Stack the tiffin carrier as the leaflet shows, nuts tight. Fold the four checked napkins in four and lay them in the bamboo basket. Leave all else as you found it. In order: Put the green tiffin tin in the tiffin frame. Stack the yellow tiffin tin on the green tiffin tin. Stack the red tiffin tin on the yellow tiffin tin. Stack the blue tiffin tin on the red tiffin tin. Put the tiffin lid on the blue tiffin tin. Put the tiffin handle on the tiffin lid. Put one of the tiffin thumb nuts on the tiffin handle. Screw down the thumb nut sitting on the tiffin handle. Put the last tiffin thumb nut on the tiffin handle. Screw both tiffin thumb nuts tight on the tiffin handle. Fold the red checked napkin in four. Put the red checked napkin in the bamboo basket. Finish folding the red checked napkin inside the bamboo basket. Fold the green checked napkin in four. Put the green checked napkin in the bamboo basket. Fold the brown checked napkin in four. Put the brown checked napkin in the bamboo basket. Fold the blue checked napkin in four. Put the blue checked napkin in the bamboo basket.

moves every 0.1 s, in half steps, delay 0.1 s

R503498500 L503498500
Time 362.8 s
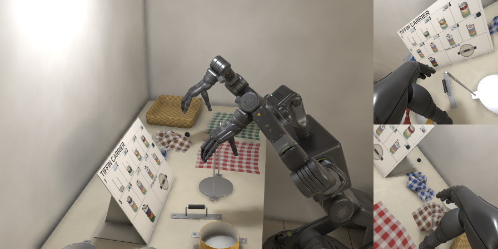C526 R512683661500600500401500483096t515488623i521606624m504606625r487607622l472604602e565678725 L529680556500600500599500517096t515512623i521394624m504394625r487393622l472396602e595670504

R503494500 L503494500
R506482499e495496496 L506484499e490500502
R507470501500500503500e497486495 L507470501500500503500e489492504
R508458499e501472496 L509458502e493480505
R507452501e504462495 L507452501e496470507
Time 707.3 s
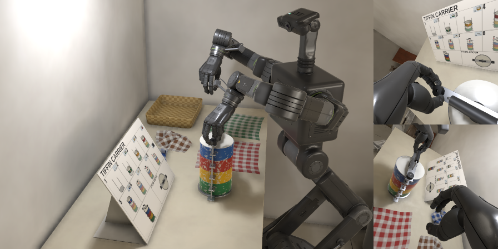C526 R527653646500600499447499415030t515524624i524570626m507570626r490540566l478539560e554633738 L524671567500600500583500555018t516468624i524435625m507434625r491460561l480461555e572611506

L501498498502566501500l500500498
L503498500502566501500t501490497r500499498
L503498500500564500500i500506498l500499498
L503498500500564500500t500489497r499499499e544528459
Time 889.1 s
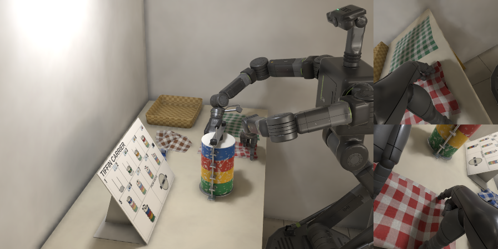C526 R535734666500600499470500405081t516479619i515607623m507543574r490541565l479539559e595661738 L575734655500600501490501401096t516520619i521393624m503383623r488397622l472397603e583656561

Rt499507503i500502499 Lt500493504m501499500
Rt500508503i500499500 Lm501510502
Rt500505502i500499500 Lm500512503
Lt500497501i500502500m500510502
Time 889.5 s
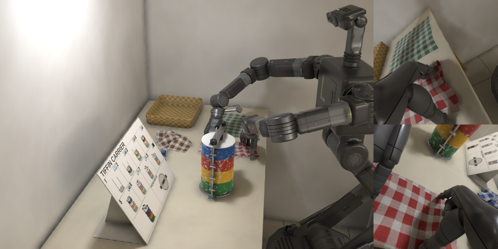C526 R535734666500600499470499405072t515486622i516604624m507543574r490541565l479539559e595661738 L576734655500600501490501401096t516513623i521394624m504388624r487393622l472396602e583656561

Ri500501500 Lm500507502
Ri500503499 Lm500506502
Li500499500m500506502
Rt500501500
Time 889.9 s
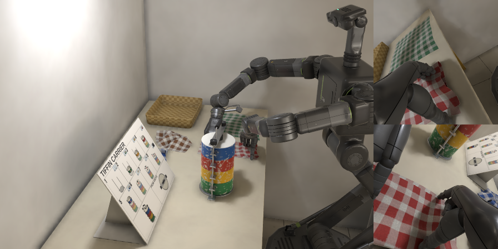C526 R535734666500600499469499405072t515487623i516606624m507543574r490541565l479539559e595661738 L576734655500600501490501401096t516512623i521395624m504392625r487393622l472396602e583656561

Lm500506501
Ri500499500
hold
hold
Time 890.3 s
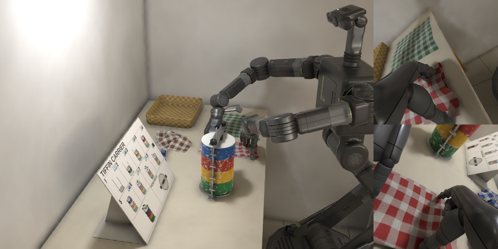C526 R535734667500600500470500405072t515487623i516605624m507543574r490541565l479539559e595661738 L576734655500600501490501401096t515512623i521394624m504394625r487393622l472396602e583656560

hold
hold
Rt500501500
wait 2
Rt499501500
hold
Rt500502500
Rt500502500 Lm500503501
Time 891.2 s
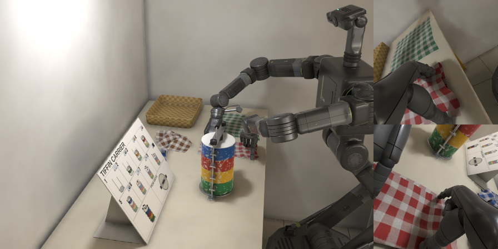C526 R535734666500600499470500405068t515491622i516605624m507543574r490541565l479539559e595661738 L576734655500600501490501401096t515512623i521394624m504394625r487393622l472396602e583656560

Rt500503500
hold
Rt500501501
Rt500497501
hold
Rt500497499
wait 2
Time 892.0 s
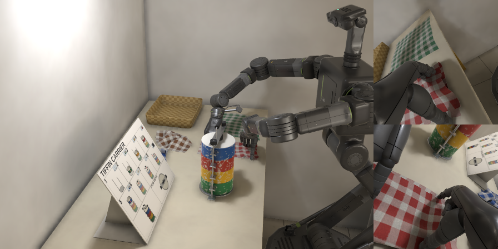C526 R535734666500600500470500405071t515488623i516605624m507543574r490541565l479539559e595661738 L576734655500600501490502401096t515512623i521394624m504394625r487393622l472396602e583656560

hold
Rt500500501
hold
hold
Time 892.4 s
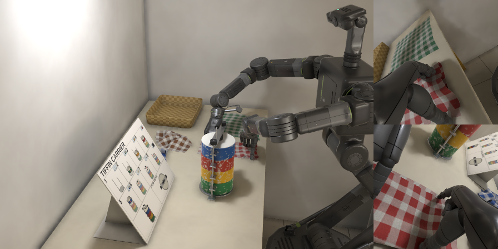C526 R535734666500600499470500405072t515487623i516605623m507543574r490541565l479539559e595661738 L576734655500600501490502401096t515512623i521394624m504394625r487393622l472396602e583656560

hold
hold
hold
hold
Lm500502501
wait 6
Rt501501500
hold
hold
hold
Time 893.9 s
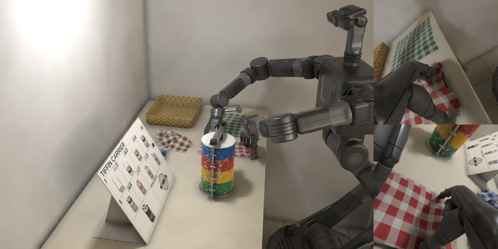C526 R535734666500600500470500405071t516488623i516605623m507543574r490541565l479539559e595661738 L576734655500600502490502401096t515512623i521394624m504394626r487393622l472396602e584656560

hold
Rt500501499 Lm501502500
Rt500502500
Rt500503500
Rt500501501
hold
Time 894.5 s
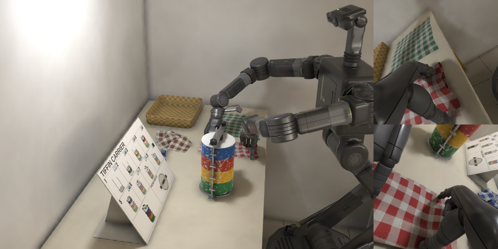C526 R535734666500600500470500405069t516490623i516605623m507543574r490541565l479539559e595661738 L575734655500600501490501401096t515512623i521394624m504394625r487393622l472396602e583656560

Rt499499500 Lm500503501
hold
Rt499500500
hold
Rt500501500
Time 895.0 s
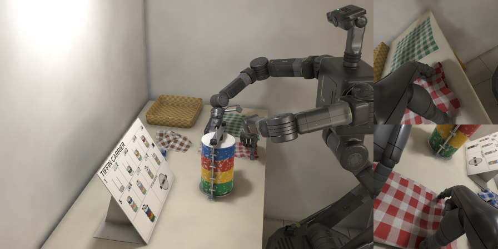C526 R535734666500600500470500405070t515490623i516605623m507543574r490541565l479539559e595661738 L575734655500600501490501401096t515512623i521394624m504394625r487393622l472396602e583656560

Rt500502500
Lm500503501
Rt501502500
hold
Lm499502501
hold
Rt500501500
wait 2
Rt500501501
Lm500502500
hold
Rt499500500
hold
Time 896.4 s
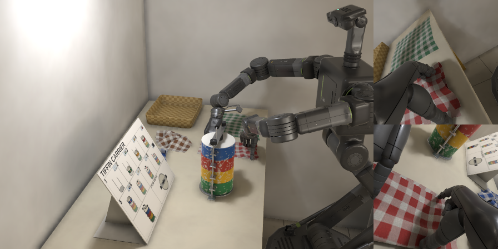C526 R535734666500600500470500405067t515492623i516605623m507543574r490541565l479539559e595661738 L576734655500600501490501401096t515512623i521394624m504394625r487393622l472396602e584656560

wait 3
Rt500500499
Rt500500499
Rt501500500 Lm501503501
hold
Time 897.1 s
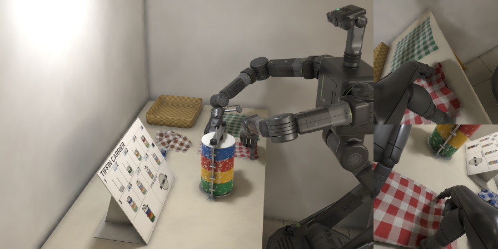C526 R535734666500600500470500405067t516492623i516605623m507543574r490541565l479539559e595661738 L576734655500600501490501401096t515512623i521394624m504394625r487393622l472396602e583656560

Rt500497501
Rt499497500
Rt499497499 Lt500494501i500505501m500504501r500502500l500501501
R503480500 L503490497t500488501i500511501m500508500r500508500l500505503
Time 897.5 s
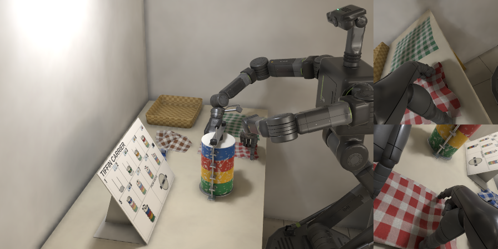C526 R535734666500600500470500405070t515489623i516605623m507543574r490541565l479539559e595661738 L576734655500600501490501401096t515511623i521396625m504394625r487393622l472396602e583656560

R501456498 L503476497t500484501i500515501m500512500r500512500l500509505
R501442498499510502500t500499500 L501458498499498502500t499487500i500512500m500512500r500510499
R505444497499520502500e506458518 L504444498500496500500t499494500i500510500m500512500r500510499l501507503e498458493
R511454496500530500500 L506440492500490500500t500494500i500505500m500511500r500511500l501509503
